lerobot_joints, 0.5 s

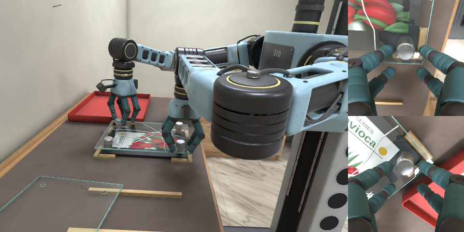R joints 73 19 -65 75 68 -103 94, 545 -90 819, 0 0 -100, 71 -70 0, 33, tips 19 -25 131, 19 25 131, -19 24 131, -19 -24 131. L joints 82 39 -84 124 -95 94 -93, 358 84 818, 0 0 -100, -100 -3 0, 34, tips 19 25 131, 19 -25 131, -19 -24 131, -19 24 131. Torso joints 561. Base. Camera 409 670 1118, -4 -94 -35, -100 2 7
{"right_j1.pos": 72.7, "right_j2.pos": 18.8, "right_j3.pos": -65.2, "right_j4.pos": 74.5, "right_j5.pos": 68.4, "right_j6.pos": -103.1, "right_j7.pos": 94.3, "right_grip.pos": 30, "right_thumb_x.pos": 18.8, "right_thumb_y.pos": -24.9, "right_thumb_z.pos": 130.6, "right_index_x.pos": 18.6, "right_index_y.pos": 24.5, "right_index_z.pos": 131.1, "right_middle_x.pos": -18.6, "right_middle_y.pos": 24.4, "right_middle_z.pos": 130.7, "right_ring_x.pos": -18.6, "right_ring_y.pos": -23.9, "right_ring_z.pos": 131.0, "left_j1.pos": 82.2, "left_j2.pos": 38.5, "left_j3.pos": -84.5, "left_j4.pos": 123.9, "left_j5.pos": -94.9, "left_j6.pos": 93.7, "left_j7.pos": -93.4, "left_grip.pos": 30, "left_thumb_x.pos": 18.7, "left_thumb_y.pos": 25.0, "left_thumb_z.pos": 131.4, "left_index_x.pos": 18.6, "left_index_y.pos": -24.9, "left_index_z.pos": 130.9, "left_middle_x.pos": -18.6, "left_middle_y.pos": -24.5, "left_middle_z.pos": 131.1, "left_ring_x.pos": -18.6, "left_ring_y.pos": 24.5, "left_ring_z.pos": 131.1, "t1.pos": 561.5, "forward.pos": 0.0, "left.pos": 0.0, "turn_left.pos": 0.0}

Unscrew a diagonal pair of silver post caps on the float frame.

{"right_j1.pos": 69.4, "right_j2.pos": 14.1, "right_j3.pos": -59.6, "right_j4.pos": 73.4, "right_j5.pos": 62.6, "right_j6.pos": -106.7, "right_j7.pos": 160.4, "right_grip.pos": 21, "right_thumb_x.pos": 18.8, "right_thumb_y.pos": -19.6, "right_thumb_z.pos": 130.6, "right_index_x.pos": 18.6, "right_index_y.pos": 17.8, "right_index_z.pos": 131.1, "right_middle_x.pos": -18.6, "right_middle_y.pos": 19.1, "right_middle_z.pos": 130.7, "right_ring_x.pos": -18.6, "right_ring_y.pos": -17.3, "right_ring_z.pos": 131.0, "left_j1.pos": 84.1, "left_j2.pos": 35.6, "left_j3.pos": -85.8, "left_j4.pos": 119.2, "left_j5.pos": -94.2, "left_j6.pos": 93.0, "left_j7.pos": -161.2, "left_grip.pos": 19, "left_thumb_x.pos": 18.7, "left_thumb_y.pos": 17.5, "left_thumb_z.pos": 131.5, "left_index_x.pos": 18.6, "left_index_y.pos": -18.4, "left_index_z.pos": 130.9, "left_middle_x.pos": -18.6, "left_middle_y.pos": -17.7, "left_middle_z.pos": 131.1, "left_ring_x.pos": -18.6, "left_ring_y.pos": 17.7, "left_ring_z.pos": 131.1, "t1.pos": 560.2, "forward.pos": -0.1, "left.pos": 0.1, "turn_left.pos": 0.0}
